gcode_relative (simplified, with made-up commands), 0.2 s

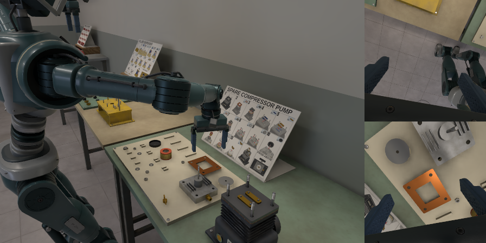R 497 -342 131, -1 0 -100, -91 41 1, 105. L 283 395 512, 0 0 -100, 0 -100 0, 110. Base. Camera -95 -960 605, 55 73 -40, 80 -60 0

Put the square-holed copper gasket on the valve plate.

T1 G91 G1 X16.6 Y32.2 Z-18.0 A0.1 B0.1 C8.3 S105.1
